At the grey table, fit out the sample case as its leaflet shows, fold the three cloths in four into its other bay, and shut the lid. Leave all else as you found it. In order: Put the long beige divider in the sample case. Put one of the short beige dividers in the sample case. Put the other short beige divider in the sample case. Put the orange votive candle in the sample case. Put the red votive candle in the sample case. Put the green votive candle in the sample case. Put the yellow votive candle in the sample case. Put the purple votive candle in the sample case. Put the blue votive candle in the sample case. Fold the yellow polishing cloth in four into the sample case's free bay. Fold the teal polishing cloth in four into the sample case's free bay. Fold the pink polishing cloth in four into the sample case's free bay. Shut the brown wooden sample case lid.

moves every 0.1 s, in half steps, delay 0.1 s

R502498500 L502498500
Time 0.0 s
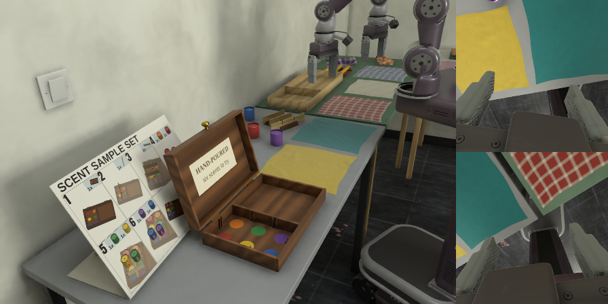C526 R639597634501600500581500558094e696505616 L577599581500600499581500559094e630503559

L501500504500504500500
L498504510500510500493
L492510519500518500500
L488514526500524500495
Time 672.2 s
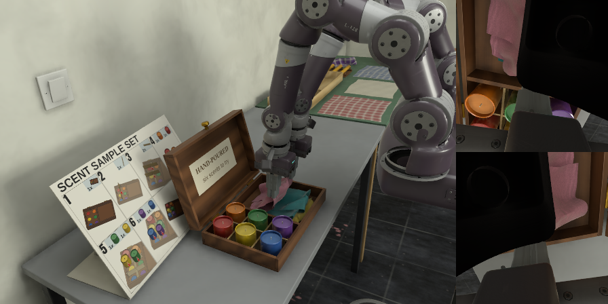C526 R538647490495600501414495551003e580531496 L523645465497600503586505449002e545522452

R530530486497500495500 L528530484497500495500
R528528486497502495500 L528530484497500495500
R523524489 L523526487497500495500
R519518490498500498500 L518518492498500498500
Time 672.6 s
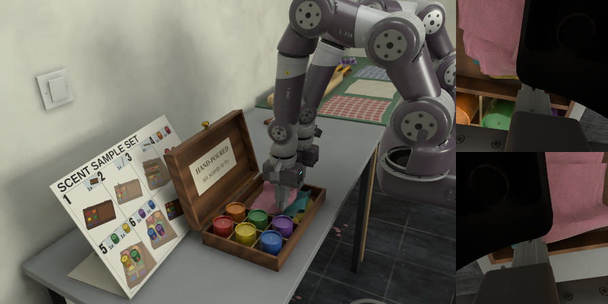C526 R543653487498600499414499552003e578534494 L528652461500600501586501448002e542526453

R516510491 L516510491
R516504493 L514504491
R511502496 L511500494
hold
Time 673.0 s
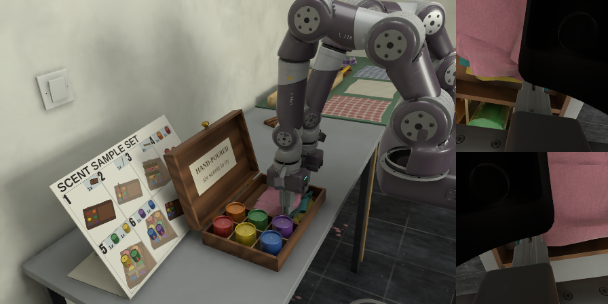C526 R546654486499600499414500551003e578535493 L530654460501600501586500449002e542528453

hold
hold
R502498500
R507498497 L504500499
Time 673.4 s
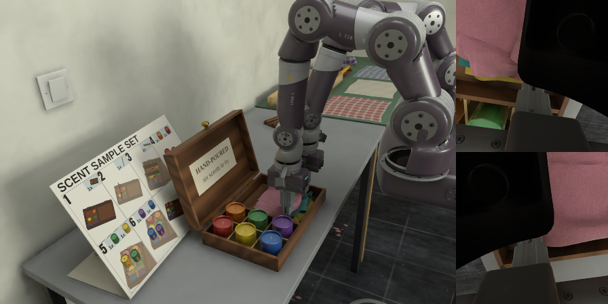C526 R546655486499600499414500551003e578535493 L530654460501600501586500449002e542528453

R511500494 L511502494
R514502493498500500510 L514502493500500500510
R514502493 L514502493
R513502495500500500509 L511500494500500500510
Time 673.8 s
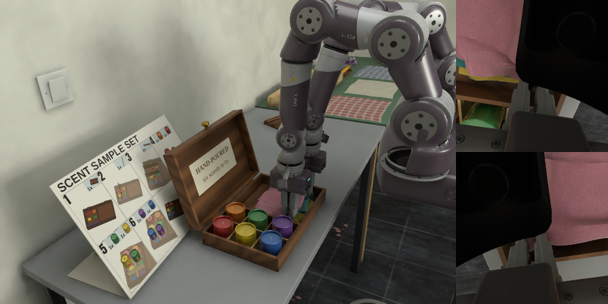C526 R548655485499600498414500551013e579535493 L532654459501600501586500449012e543528452

R511500494 L513500495
R509492496 L511492494
R507478497 L507480497
R504462501 L504462501
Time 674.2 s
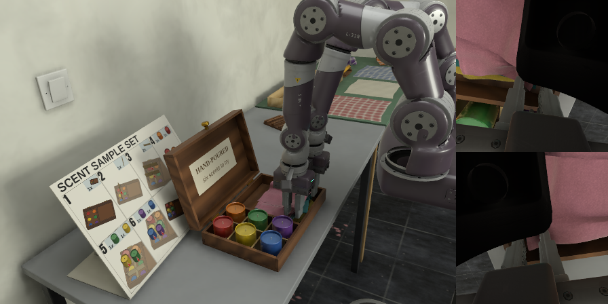C526 R549654484499600498414500551021e580533492 L534653458501600501586500448021e545527451

R500448502 L500446502
R497446514500500500489 L488436489
R495456534 L469432465
R486474554500500500490e508486518 L451436444e504454444
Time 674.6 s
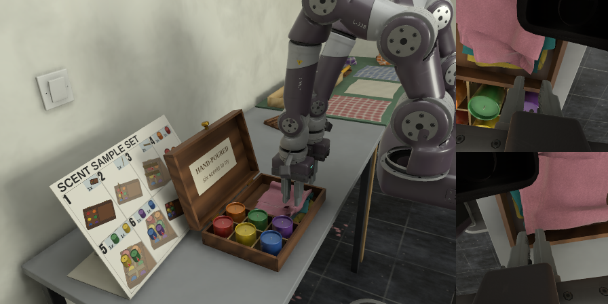C526 R549644486499600498414500551010e584527493 L532642456501600501586500449021e548519448

R475488568 L439444434
R475496560 L448460446
R487500532 L473480472
hold
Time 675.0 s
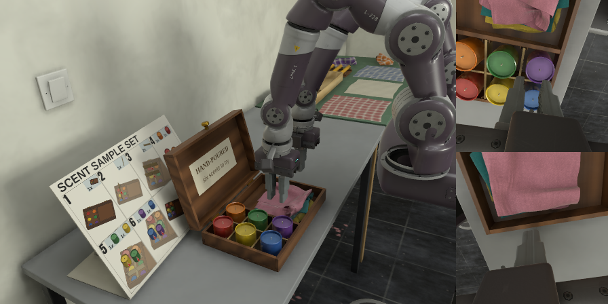C526 R544642498499600498414501551000e583526502 L521632445501600502586500449021e549511436

hold
hold
hold
hold
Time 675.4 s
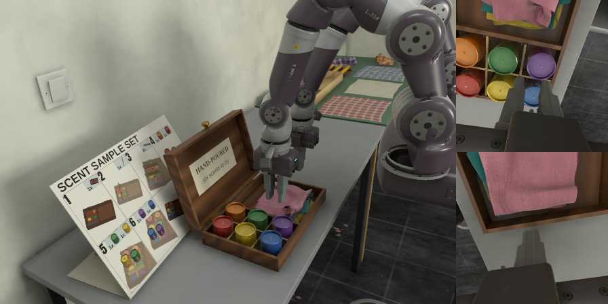C526 R544642498499600498414500551000e583526501 L521632444501600501586500449021e549511436

hold
R502500500
L502498498
hold
hold
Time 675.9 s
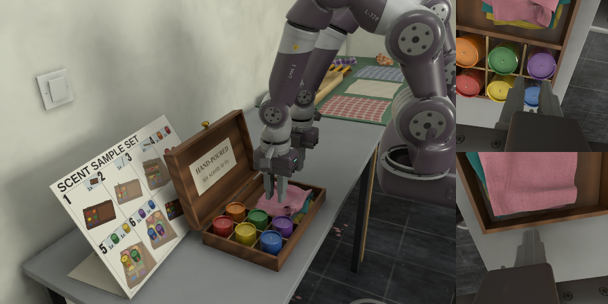C526 R544642498499600498414500551000e583526501 L521632444501600501586500449021e549511436

R475512503
R450526506
R441536506
R446538505
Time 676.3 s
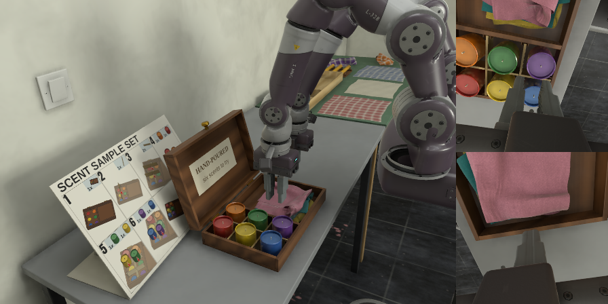C526 R537646498499600498414500551000e577533502 L521632444501600501586500449021e549511436

R463532500
R477524495
R488520489
R492518488
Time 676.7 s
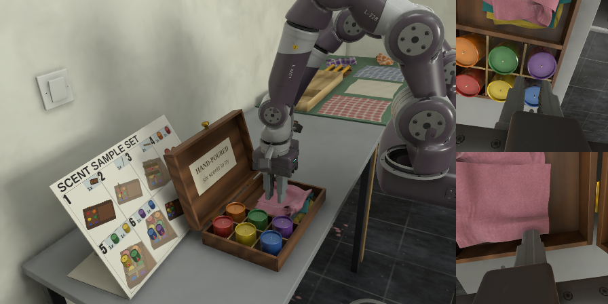C526 R530652498500600498414501551000e573539502 L521632444501600501586500449021e549511436

R493514486
R493512484
R494508482
R496506481
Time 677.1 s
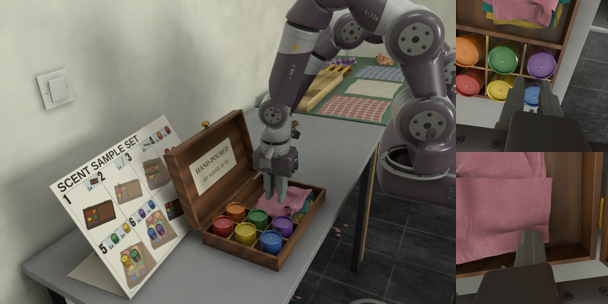C526 R528656495499600498414500551000e571543500 L521632444501600501586500449021e549511436

hold
R499498496
R502498500
hold
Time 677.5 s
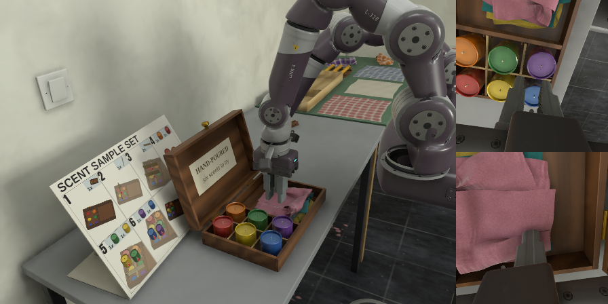C526 R527657492499600498414500551000e571544498 L521632444501600501586500449021e549511436

hold
hold
R498488498 L493494492
R495478493 L483492484
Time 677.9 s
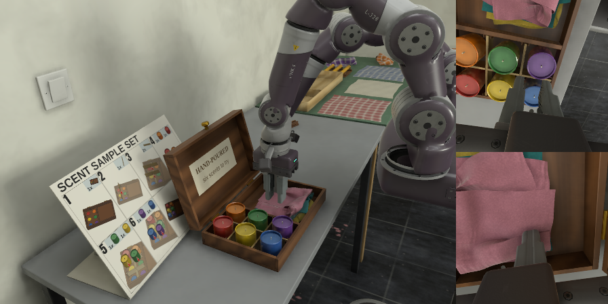C526 R527656492499600498414500551000e571544498 L520632444501600501586500448021e549511436

R484480480 L478488479
R476490470 L474488476
R474504470 L474488476
R480516477 L476488476
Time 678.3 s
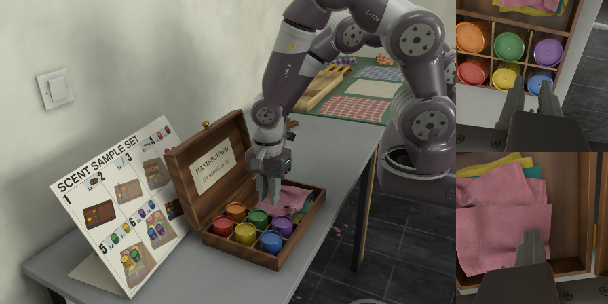C526 R522654487499600498414500551000e570546495 L515630439501600501586500449021e547511433

R491520486 L481488482
R498520491 L486492487
R498512491 L493494492
R496504489
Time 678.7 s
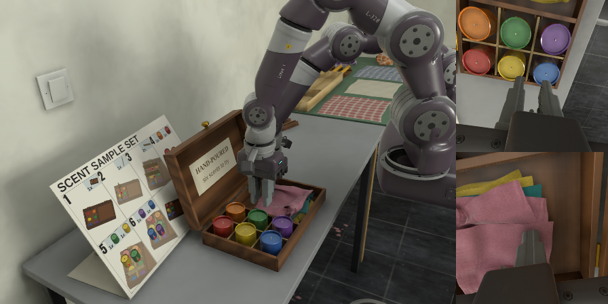C526 R520659484499600498414500551000e568550493 L511628436501600501586500449021e547511431

R497498487
R497498485
R500498490
hold
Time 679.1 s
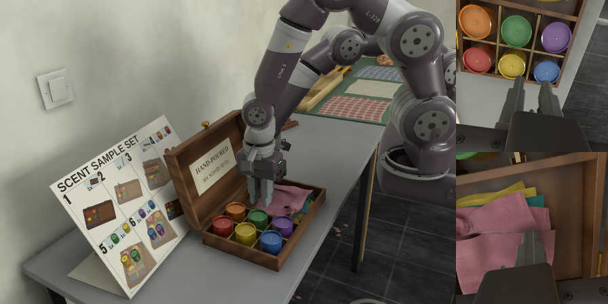C526 R519659482499600498414500551000e568551492 L511628435501600501586500449021e547511431

R502498500
R502498500
hold
R507494506
R508490510
R509494514
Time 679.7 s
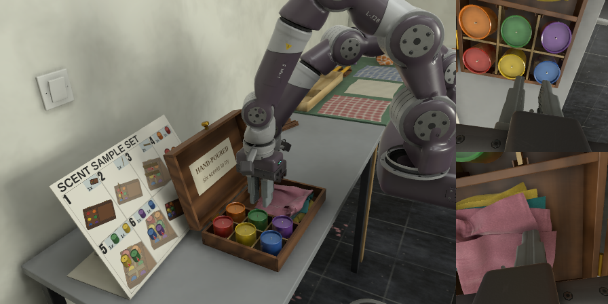C526 R519658482499600498414500551000e568551492 L511628435501600501586500449021e547511431

R511502515
R508510510
R503514503
R501510496
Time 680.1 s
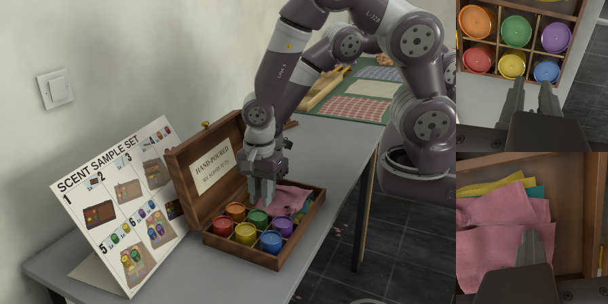C526 R521659484499600498414500551000e568551493 L511628435501600501586500449021e547511431

R498504489
R495500485
R496498483
R498498489
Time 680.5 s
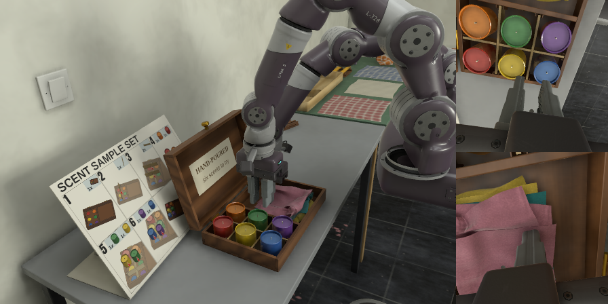C526 R520660482499600498414500551000e568552492 L511628435501600501586500449021e547511431

hold
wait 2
R502498500
R502496500 L502498500500498500503
R503484503 L502498502500494500500
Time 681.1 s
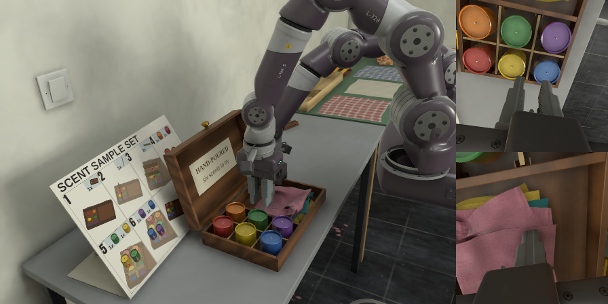C526 R520660481499600498414500551000e568552491 L511628435501600501586500449021e547511431

R505470503 L503498505500488500505
R509454508 L504498509500480500500
R514442513500502500510 L506500511500474500504
R524444524500504500508 L508500520500468500500
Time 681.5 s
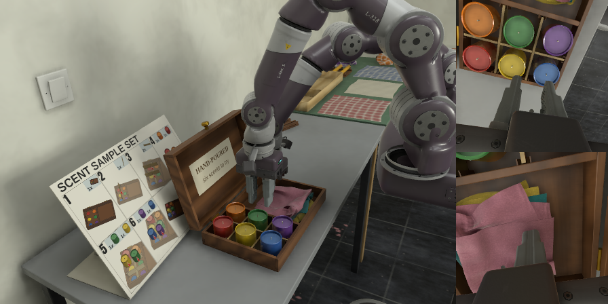C526 R520654482499600498414500551000e570545493 L511629437501600501591500458033e547511431

R536456532500506498504 L510502529500464500504
R544466540500508498500 L512504537500464500500
R550470545500510500509 L512506539500464500503
R551474546500510500500 L512506539500464500500
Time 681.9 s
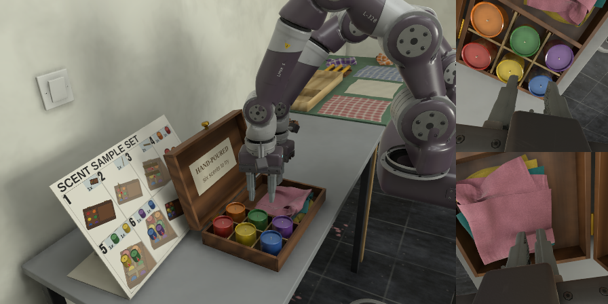C526 R526645488499600498416500555013e574537496 L513629442501600501598499480037e547511434

R551474548500512498506 L512506539502464500503
R551474548500512498500 L512506539502466500500
R551474546500510498506 L512504539500466500500
R550474545500510500500 L513506542500464500500
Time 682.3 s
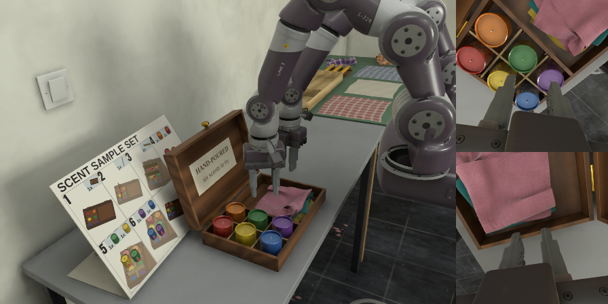C526 R536640498499600498421500561025e581528502 L515631450500600501600500505043e547512439

R551476548500512498505 L515508542500464500500
R549480547500514498500 L515512544502464500500
R549482547502514498505 L514516548502464500503
R549484547502516500500 L514518550502464500500
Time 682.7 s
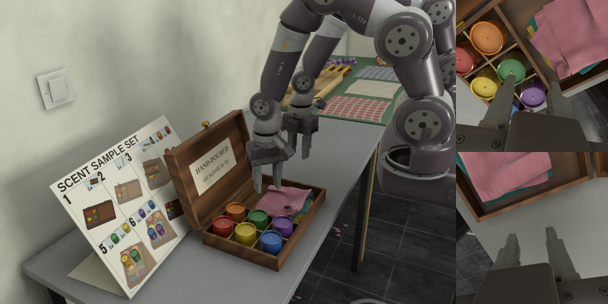C526 R548635509499600498427501569041e590519508 L517634460500600501594500534043e547515447

R549484547500516500505 L516518550500464500500
R549484547500516498500 L516518548500464500500
R549482547500516498505 L516518548502464500500
R549482547500516498500 L516518548502464500500
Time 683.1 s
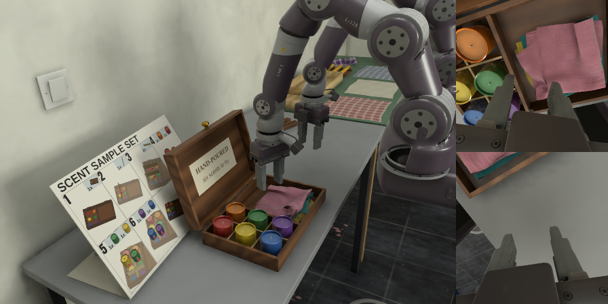C526 R557632518498600498436500577051e597515514 L520638471499600500582500558046e547519455

R550484545500516498504 L514516548502466500500
R546486545502516500500 L515516546502468500500
R543486540502514500503 L513516544502468500500
R538486535500512498500 L510514537500472498500
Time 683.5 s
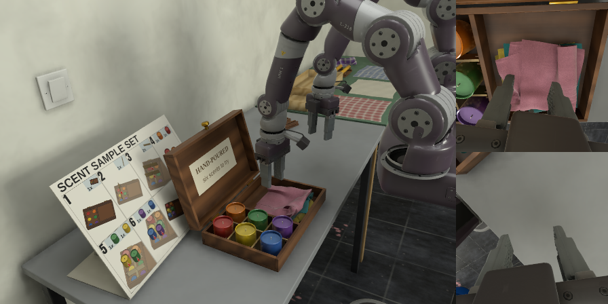C526 R567628528498600498445500583058e604511518 L523642481499600501565500576046e548523462

R531488529500510498500 L508510530500478500500
R522492523502508498500 L508506522502484500500
R515494514 L507504514502488500500
R509496506500502500500 L505502507
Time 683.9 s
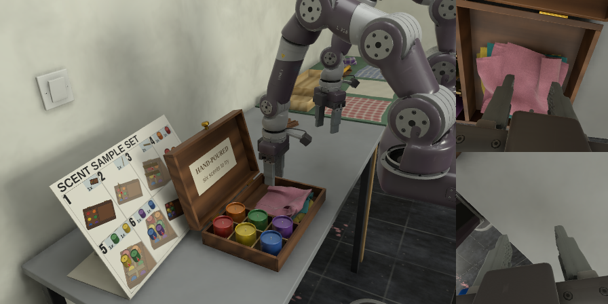C526 R572626533498600499450500587058e607510519 L524644486499600500553500585046e548524465

R504498501500502500503
hold
hold
L500498498
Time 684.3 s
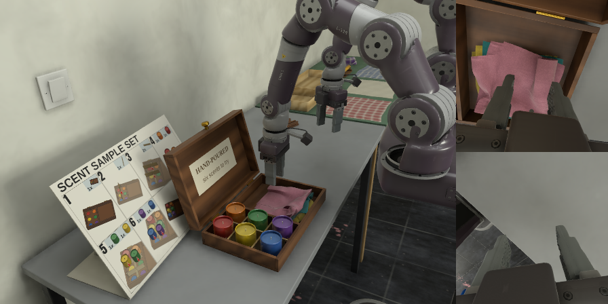C526 R573626534499600499451500587061e608509520 L524645487499600501551500586046e548525466

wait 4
L500498498
hold
L500498498
hold
hold
L499522504
L496544509
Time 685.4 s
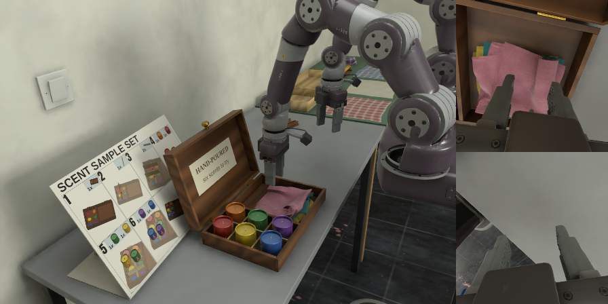C526 R573626534499600499451500587061e608509520 L524645487499600501551500586046e548525465

L496550509
L501546504
L504538501
L502528498
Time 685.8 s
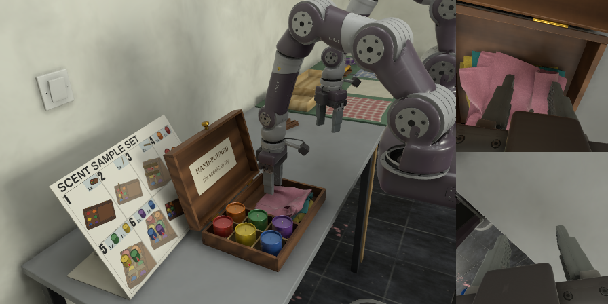C526 R573626534499600499451500587061e608509519 L523656489499600500551500586046e544535470

L500520500
L500514498500500500507
L501506496
L497500493500500500507
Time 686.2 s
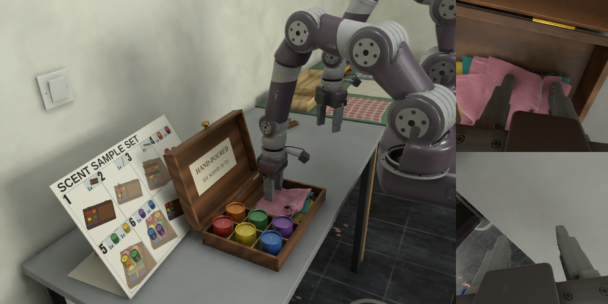C526 R573626534499600499451500587061e608509520 L523660489499600500551500586053e543537471

L498498491
L498498491500500500507
L498500491
L496500491
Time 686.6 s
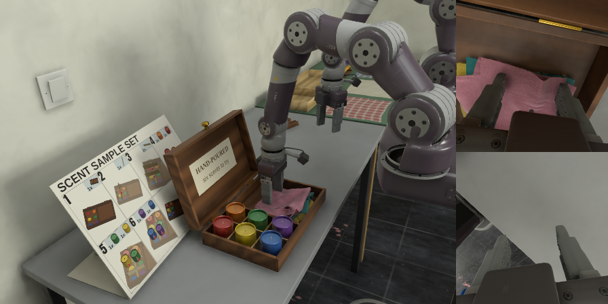C526 R573626534499600499451500587061e608509520 L523660487499600500551500586067e542537470

hold
hold
hold
hold
L502484498
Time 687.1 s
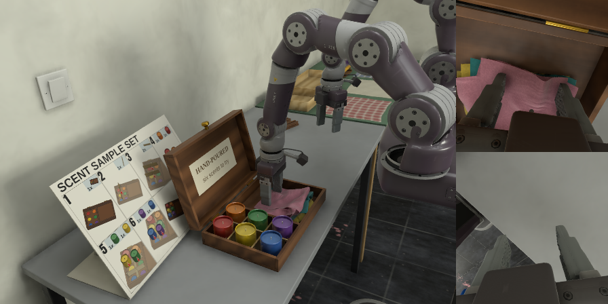C526 R573626534499600499451500587061e608509520 L522660487499600500551500586067e542537470

L502470498500502500500
L502462492500510500500
L501464486500522500500
L500472480500530498500
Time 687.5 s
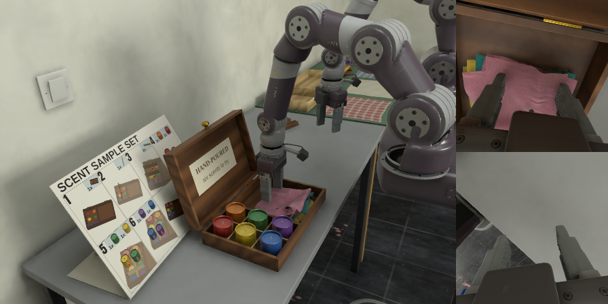C526 R573626534499600499451500587061e608509520 L522654486499600501556500583067e544532467

L501482478500534498497
L501490478500536498500
L501490478498536498500
R502498500 L501490476498536498500
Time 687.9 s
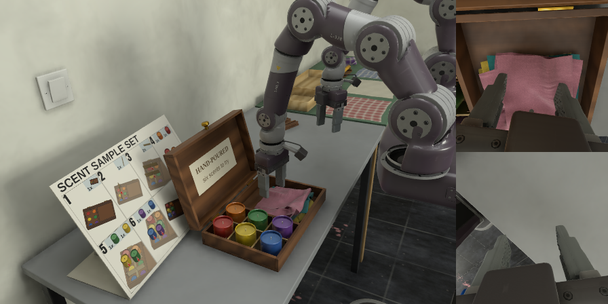C526 R573626534499600499451500587061e608509520 L522651482501600501572499569064e544529464

L503490476500536498500
L503490476500536498500
L501488476498536498497
L501490476498536498500
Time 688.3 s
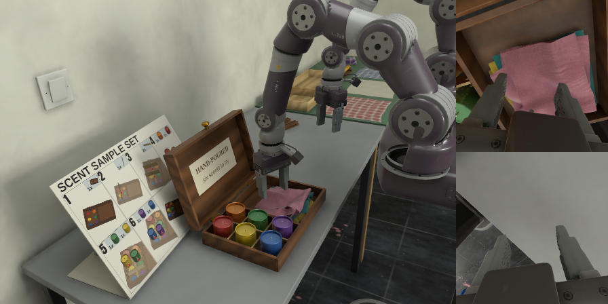C526 R573626534499600499451500587061e608509520 L522649477503600500589497545062e543527460

L501492476498536498500
L503494478498536498500
L502496480500536498500
L504500480502536498500
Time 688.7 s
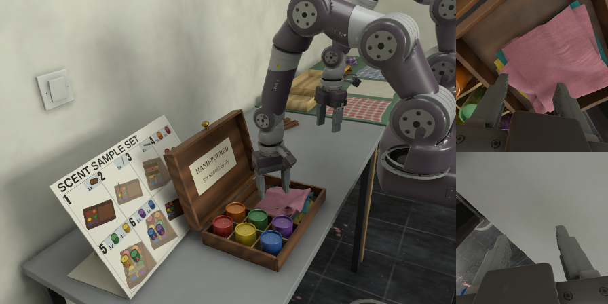C526 R573626534499600499451500587061e608509520 L523647472505600499598495520061e542526457

L507502479502536498497
L507504479500536498500
L507504479500536498500
L506502481500536498500
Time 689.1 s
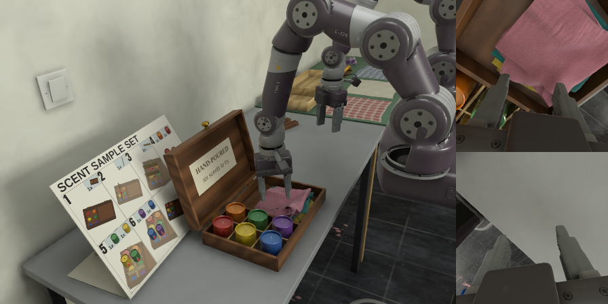C526 R573626534499600499451500587061e608509520 L523648468506600499600494496058e542526456

L506502481501536496500
L505502478501536496500
L505502478500534498497
L506502483500532498500
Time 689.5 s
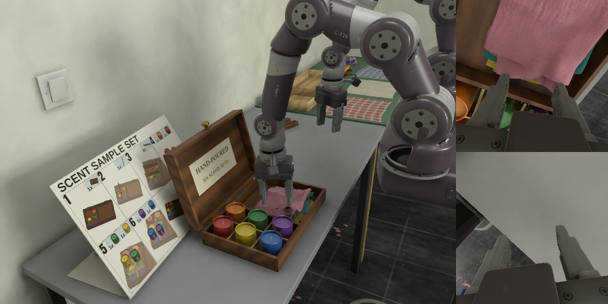C526 R573626534499600499451500587061e608509520 L524649464509600498595491470058e541526454

L505502485498526498500
L503500486498520498500
L502500490500514498500
L503500497500508500500
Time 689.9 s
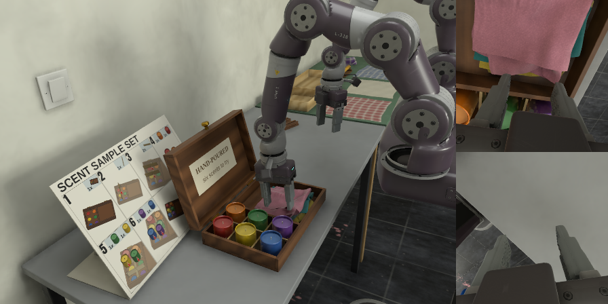C526 R573626534499600499451500587061e608509520 L525650461510599496587489452055e540526453

hold
hold
hold
L502514500
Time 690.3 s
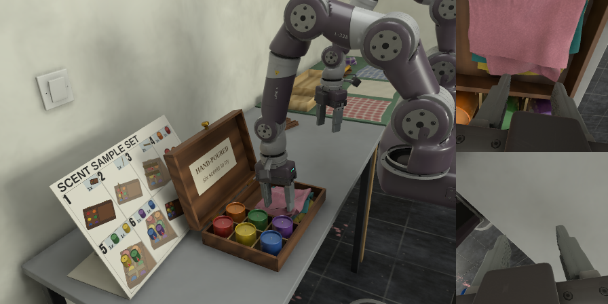C526 R573626534499600499451500587061e608509520 L525650461510599495585489449055e540527453

L504530501
L504538501
L502534500
L502526498
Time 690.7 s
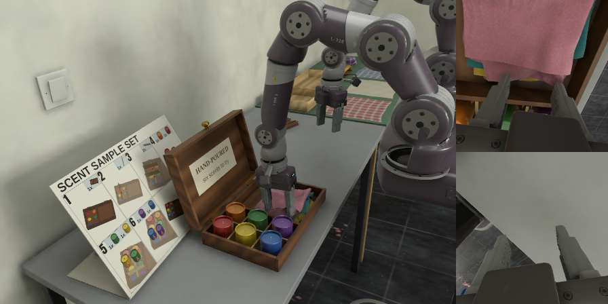C526 R573626534499600499451500587061e608509520 L525655461510599495585489449055e538531454

L502518498500500500506
L500508502502504500500
L497502503502508500512
L497500505500510500500
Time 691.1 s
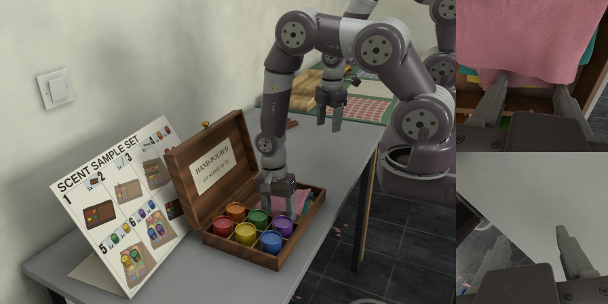C526 R573626534499600499451500587061e608509520 L525659461510599496585489448061e536535455

L497498505500510500506
L499498506502508500500
L499498506502508500500
L499498504
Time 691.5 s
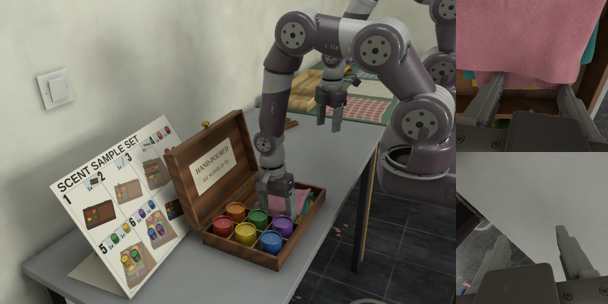C526 R573626534499600499451500587061e608509520 L524659462510599496581490442072e536535456

hold
hold
hold
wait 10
L502484500
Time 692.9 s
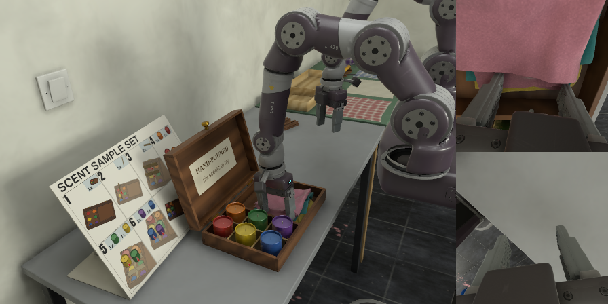C526 R573626534499600499451500587061e608509520 L524659463510599496580490441072e536535456

L502464500500500500497
L502442502500498500500
L502428502500492500500
L497430505502480502500
